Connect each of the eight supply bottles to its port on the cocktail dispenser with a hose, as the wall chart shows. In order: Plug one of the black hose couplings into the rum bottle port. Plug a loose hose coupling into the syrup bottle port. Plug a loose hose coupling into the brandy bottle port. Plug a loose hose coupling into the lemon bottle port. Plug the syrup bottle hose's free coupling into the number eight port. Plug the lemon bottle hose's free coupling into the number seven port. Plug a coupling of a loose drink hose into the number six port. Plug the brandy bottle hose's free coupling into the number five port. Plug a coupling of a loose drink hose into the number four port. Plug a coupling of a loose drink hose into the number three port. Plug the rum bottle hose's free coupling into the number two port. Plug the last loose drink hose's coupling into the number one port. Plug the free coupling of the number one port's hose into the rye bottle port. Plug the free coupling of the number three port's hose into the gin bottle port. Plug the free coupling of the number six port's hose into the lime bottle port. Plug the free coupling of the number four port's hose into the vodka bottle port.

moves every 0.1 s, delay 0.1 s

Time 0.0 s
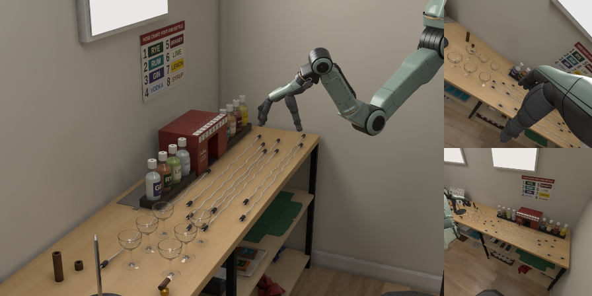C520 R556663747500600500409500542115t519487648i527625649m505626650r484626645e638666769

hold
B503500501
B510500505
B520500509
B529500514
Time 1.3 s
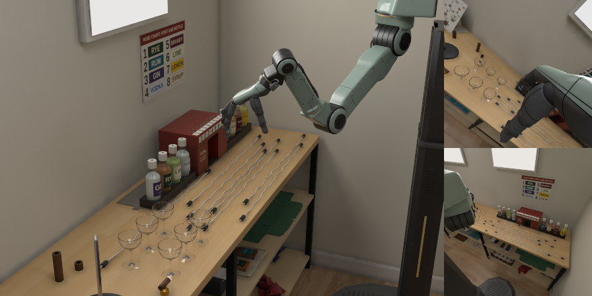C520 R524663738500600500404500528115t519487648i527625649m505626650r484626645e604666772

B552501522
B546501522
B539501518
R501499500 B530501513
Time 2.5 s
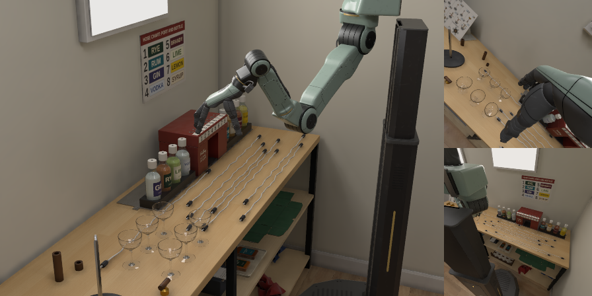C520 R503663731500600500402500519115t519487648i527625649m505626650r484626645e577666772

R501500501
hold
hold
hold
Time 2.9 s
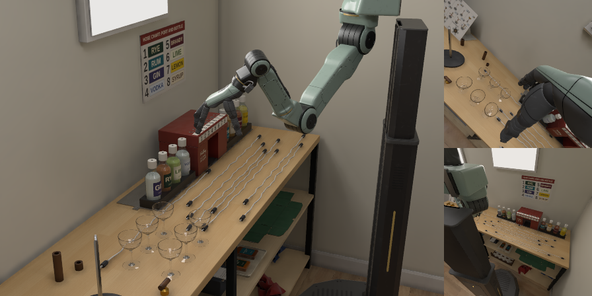C520 R503663731500600500402500519115t519487648i527625649m505626650r484626645e577666772

Rm500499500
Ri498500500m500482500r500490501
Ri495500500m500452485r500456495
Ri493500499m502436458r502427464
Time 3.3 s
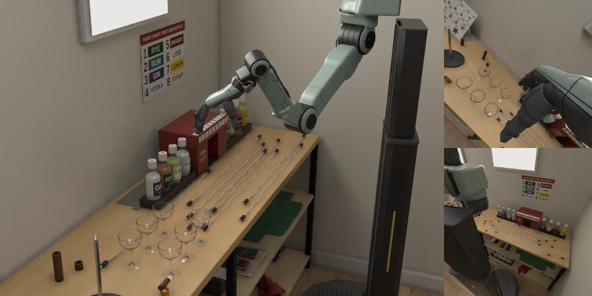C520 R503663731500600500402500519114t519487648i526625649m505614650r484620646e577666772

Rm503449444r503438441
Rm503476457r503469447
Rr501494472
Rm500499494r500498491
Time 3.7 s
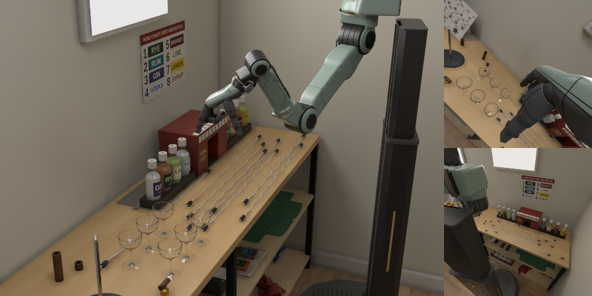C520 R503663731500600500402500519083t520487647i520625648m508553591r487548586e577666772

Rr500500494
Rr500501496
hold
hold
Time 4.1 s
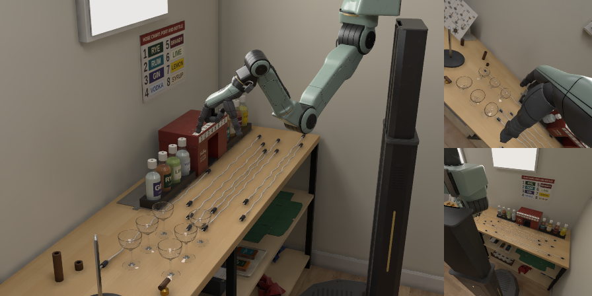C520 R503663731500600500402500519083t520487647i520625648m508553590r486548580e577666772

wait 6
R497505514502500501500t500502501i500496502
R494510529504500502500t500501500i499495502
R493514540505501502500t500505502i500491503m500500499r500500499
R493515546506501501500t500502501i500498501m500499500
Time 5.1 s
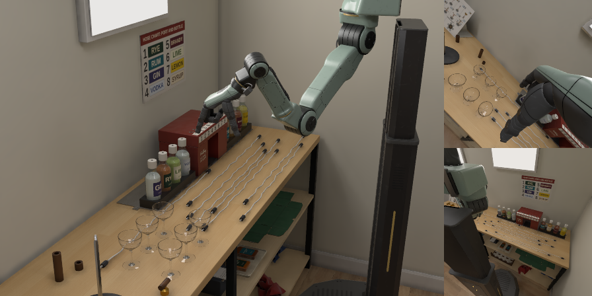C520 R501666739498600504402497519080t520488648i520621650m508553590r486548580e578669775

R494515548506501501500t500503501i500498501m500500499
R494513548507501501500i500503499m500500501
R496512549507501500500r500500501
R497512549507502499500
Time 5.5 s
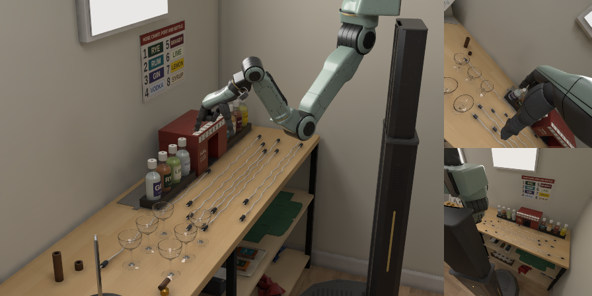C520 R499672761497599513402494520075t520492649i520619650m508552590r486548579e579677786

R498511550507502499500
R499509550506502498500
R501508550506502498500m500500499
R501508550507502498500
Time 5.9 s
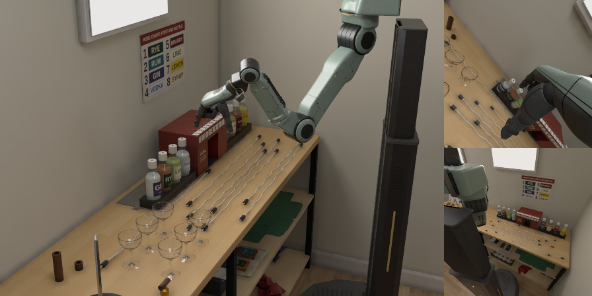C520 R499676783500598522403495522075t520492649i520620650m508552590r486548580e580683796

R502507550507503497500
R503505550507503497500
R503504550506502497500
R504504550506503497500
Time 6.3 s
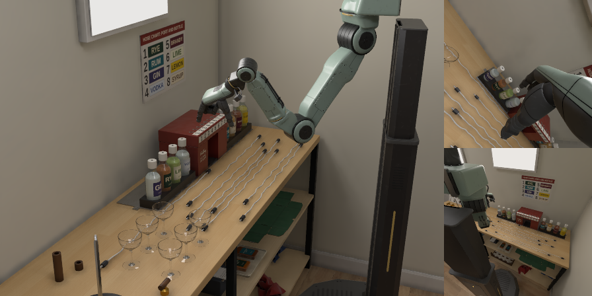C520 R500679809505595532403496525076t520492649i520620650m508552589r486548580e581688808

R505504550507503496500
R505503550507503496500
R505502550506503496500
R506502550506503496500
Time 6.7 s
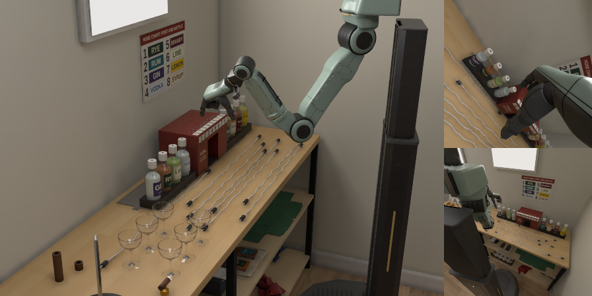C520 R502680828511591539404499529076t520492649i520620650m508552589r486548580e582690814

R506503550507503496500
R506503551507503496500
R505503551506503496500
R505504550506503496500
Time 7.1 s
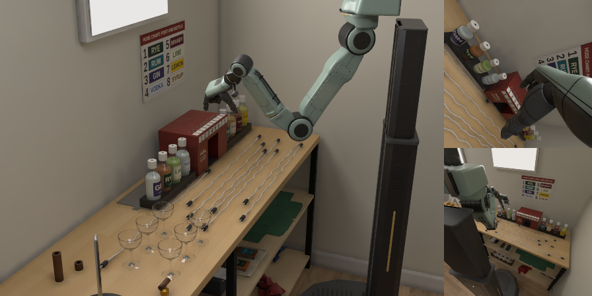C520 R506682851519587546406502533076t520492649i520620650m508552589r486548580e583692823

R503507549507503496500
R501510547508503496500
R497514537508502496500
R494516525507502497500
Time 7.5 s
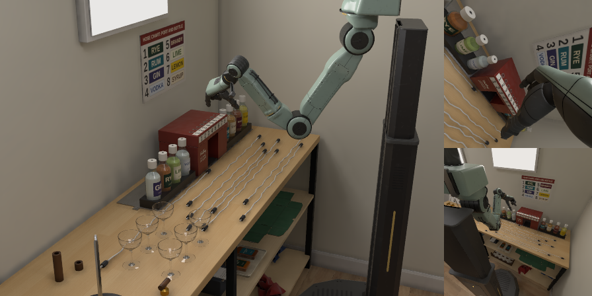C520 R507685873527580553408505538076t520492649i520620650m508552589r486548580e584692831

R495511512505501498500
R498504503
hold
hold
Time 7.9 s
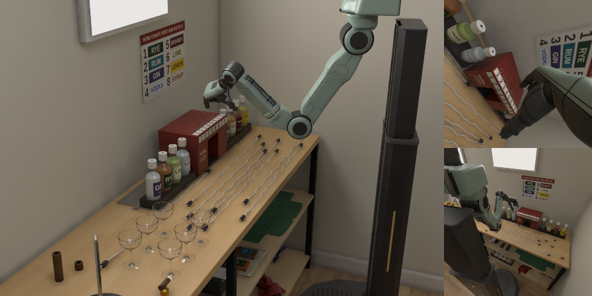C520 R506689878530576557408506540076t520492649i520620650m508552589r486548580e585693832

hold
R500502500
R500507499e500507500
R500511499e499512500
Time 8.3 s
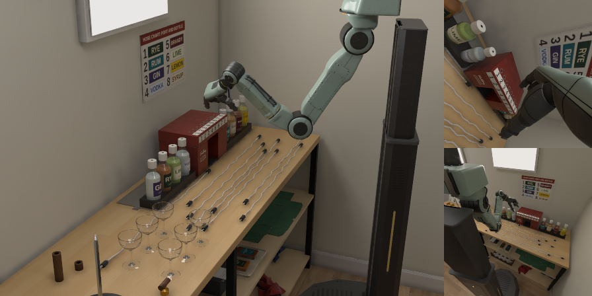C520 R506689878529576557408506539076t520492649i520620650m508552589r486548580e585693832

R500515500e499516500
R500519501e500519500
R500523500e501522500
R500526500e503523500
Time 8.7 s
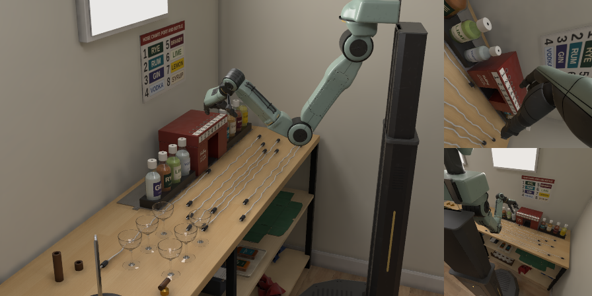C520 R506697878529576557408506539076t520492649i520620650m508552589r486548580e585700832

R500525500e503522500
R500522500e501521500
R500520500e500520500
R500519500e499520500
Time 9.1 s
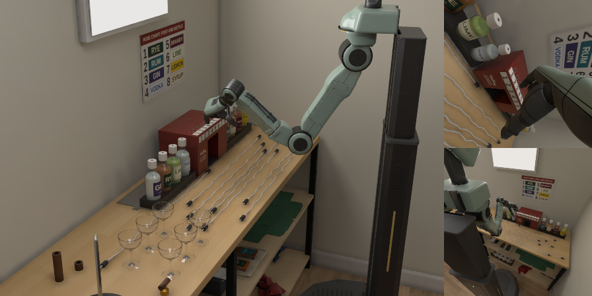C520 R506709878529576558408506539076t520492649i520620650m508552589r486548580e586712832

R500519500e499520500
R500520500e500521500
R500522500e501521500
R500521500e500521500
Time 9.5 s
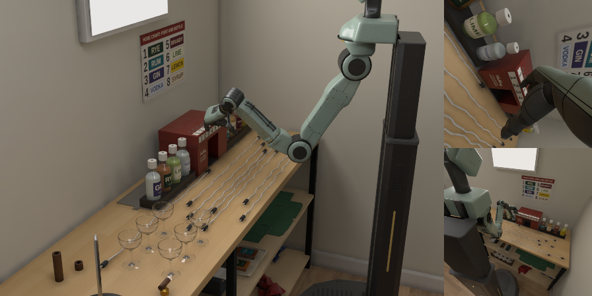C520 R506718878529576558408505539076t520492649i520620650m508552589r486548580e586721832

R500520500e500521500
R500520500e499521500
R500521500e500521500
R500521500e500521500
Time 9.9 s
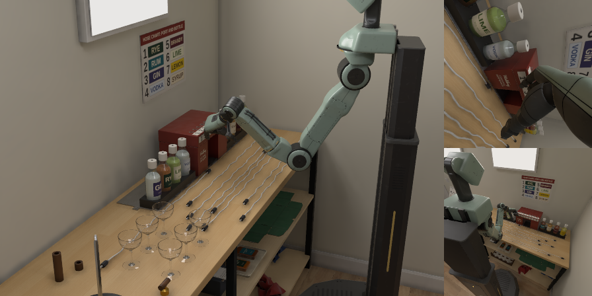C520 R506726878529576558408506539076t520492649i520620650m508552589r486548580e586728832

R500521500e500521500
R500521500e500521500
R500520500e500521500
R500520500e500521500
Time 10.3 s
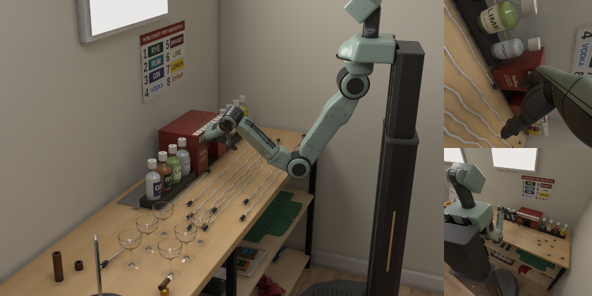C520 R506735878529576558408505539076t520492649i520620650m508552589r486548580e586737832

R500520500e500521500
R500520500e500520500
R500520500e500520500
R500520500e500520500
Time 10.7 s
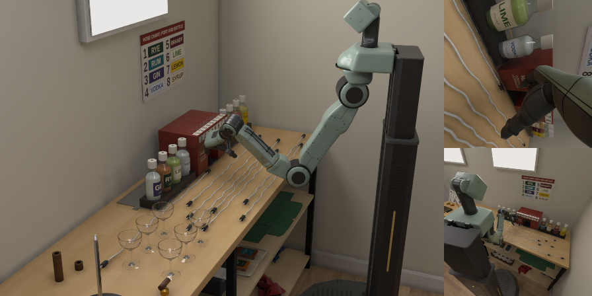C520 R506745878529576558408505539076t520492649i520620650m508552589r486548580e586749832

R500520500e500520500
R500517500e499519500
R500513500e497518500
R500508500e497513500
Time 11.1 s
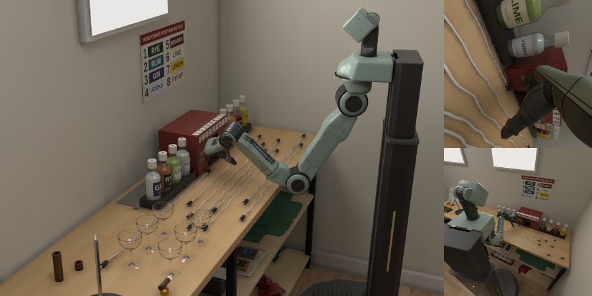C520 R506752878529576558408505539076t520492649i520620650m508552589r486548580e586755832

R500504500
hold
hold
hold
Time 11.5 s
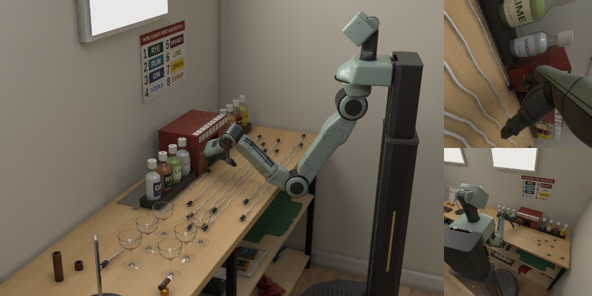C520 R506754878529576558408505539076t520492649i520620650m508552589r486548580e585758832

R496510501
R491518503
R492518503
R496515501500500501500
